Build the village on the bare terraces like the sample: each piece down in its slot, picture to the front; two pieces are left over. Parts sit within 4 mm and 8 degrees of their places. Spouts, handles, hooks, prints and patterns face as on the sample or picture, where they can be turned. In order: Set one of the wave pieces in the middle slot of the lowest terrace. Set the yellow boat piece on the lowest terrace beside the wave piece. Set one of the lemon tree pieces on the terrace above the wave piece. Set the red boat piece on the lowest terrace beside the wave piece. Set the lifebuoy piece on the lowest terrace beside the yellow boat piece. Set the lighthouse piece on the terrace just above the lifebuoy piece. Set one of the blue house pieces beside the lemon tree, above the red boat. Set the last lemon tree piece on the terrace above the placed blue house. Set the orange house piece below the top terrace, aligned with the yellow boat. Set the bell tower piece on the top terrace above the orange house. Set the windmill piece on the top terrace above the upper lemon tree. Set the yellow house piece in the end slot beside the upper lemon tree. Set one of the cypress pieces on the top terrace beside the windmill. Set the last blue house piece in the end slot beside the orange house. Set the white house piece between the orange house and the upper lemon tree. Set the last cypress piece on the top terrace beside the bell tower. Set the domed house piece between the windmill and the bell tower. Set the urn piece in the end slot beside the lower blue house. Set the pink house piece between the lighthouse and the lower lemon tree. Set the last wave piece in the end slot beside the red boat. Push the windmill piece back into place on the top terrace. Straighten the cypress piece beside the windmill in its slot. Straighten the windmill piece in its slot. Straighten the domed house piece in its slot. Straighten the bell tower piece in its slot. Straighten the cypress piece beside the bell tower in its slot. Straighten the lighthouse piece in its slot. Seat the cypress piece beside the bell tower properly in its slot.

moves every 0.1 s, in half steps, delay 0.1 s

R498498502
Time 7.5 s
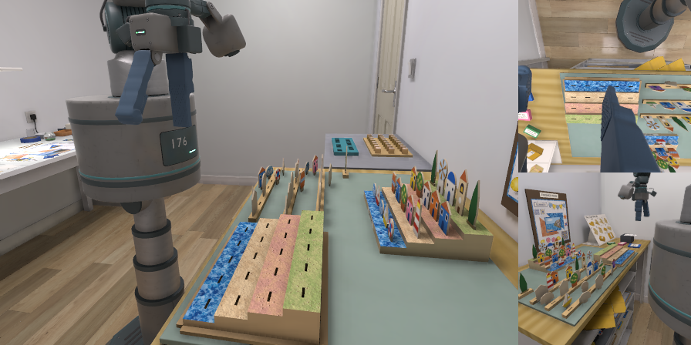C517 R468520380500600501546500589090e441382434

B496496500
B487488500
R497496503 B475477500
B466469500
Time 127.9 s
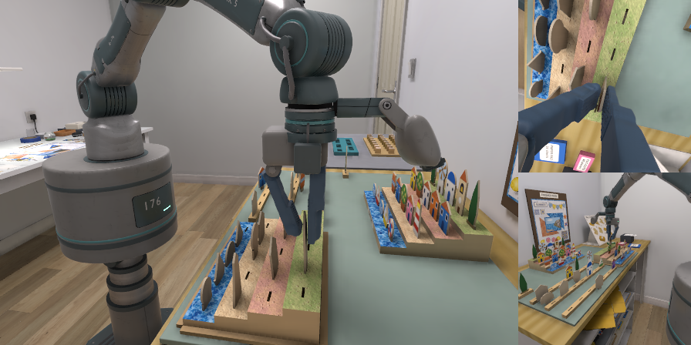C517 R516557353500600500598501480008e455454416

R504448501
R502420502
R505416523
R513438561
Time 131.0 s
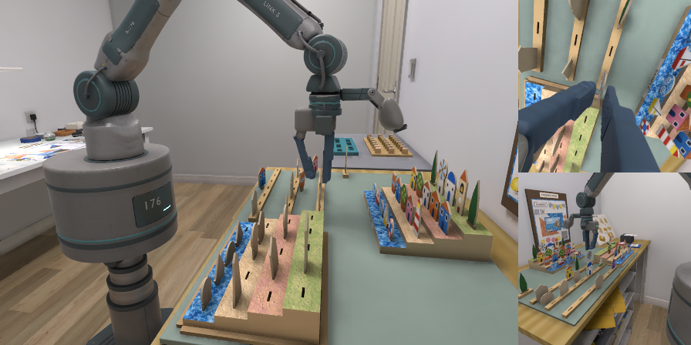C517 R533558417499600500598501480015e462438448

R497546503
R494542501
R492528502
R492514502
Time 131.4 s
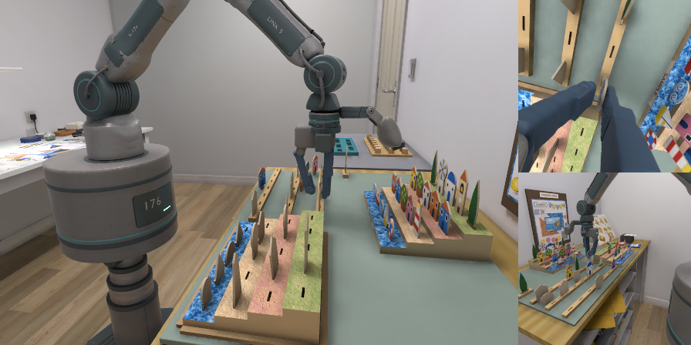C517 R533567418499600500598501480015e466442447

R496502501
hold
hold
R498498500500500500486
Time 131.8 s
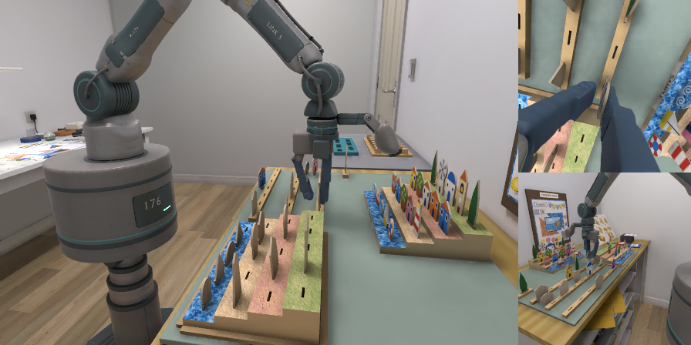C517 R532569418499600500598501480015e466443446

hold
hold
hold
hold
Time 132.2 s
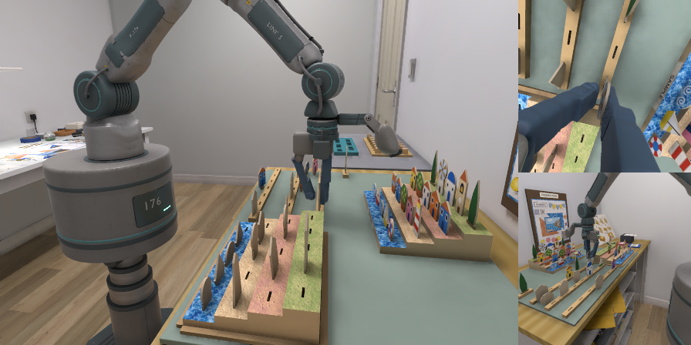C517 R532569418499600500598501480003e466443446

hold
R498492500
R498482500
R498472500
R498464500
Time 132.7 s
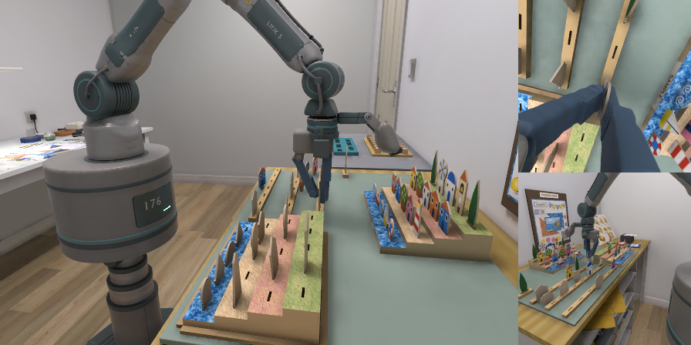C517 R532568418499600500598501480002e466442446

R498468500
hold
hold
R498498502
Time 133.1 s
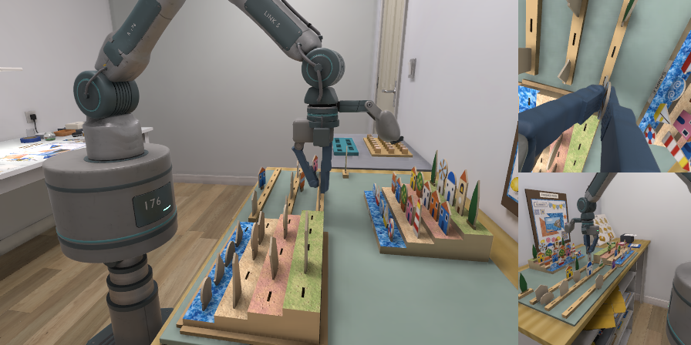C517 R532563418499600500598501480002e464440447

hold
hold
R497480495
R495462487
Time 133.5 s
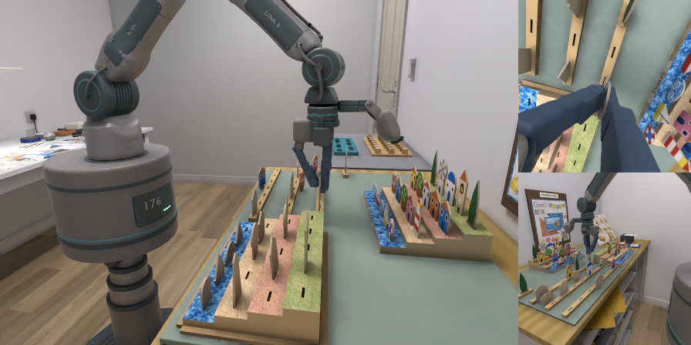C517 R532563418499600500598501480002e464440447

R486446462
R479446439
R472454416
R469468404
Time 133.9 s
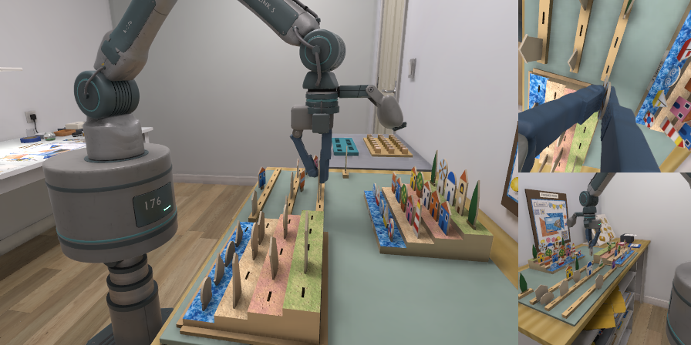C517 R530554411499600500598501480002e460437445

R468480398
R469488400
R471502414
R477514431
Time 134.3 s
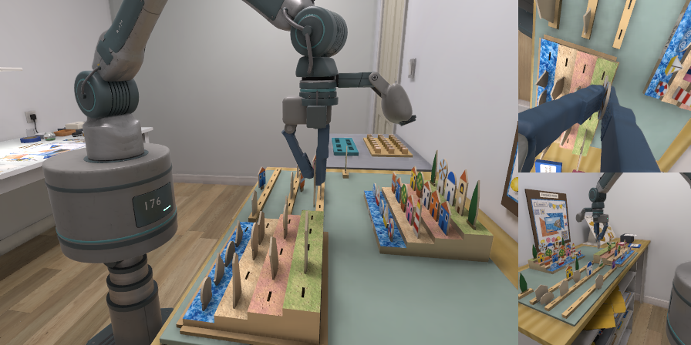C517 R525550391499600501598501480002e456438436

R486522462
R493522487
R498514500
hold
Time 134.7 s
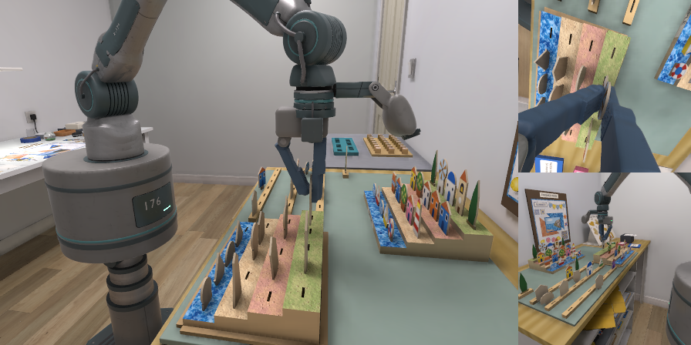C517 R522554381499600501598501480002e456442431

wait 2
R498498502
hold
R499500504
hold
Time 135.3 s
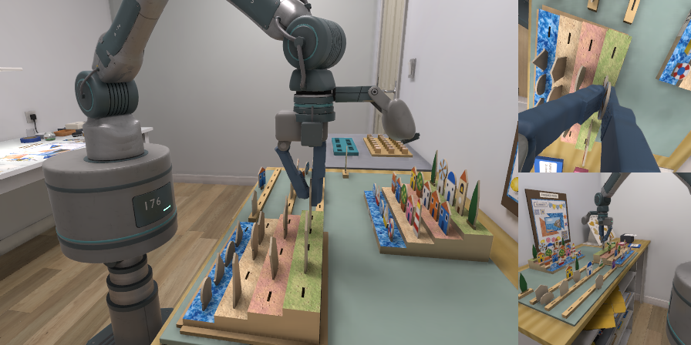C517 R522555381499600500598501480002e457442431

R499498504
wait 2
R498500502
R498504502
R498510502
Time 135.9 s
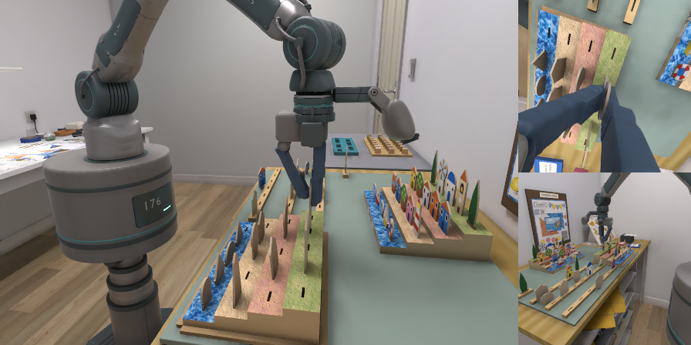C517 R522555381499600500598501480002e457442431

R500514502
R500516502
R498514500
R498508502
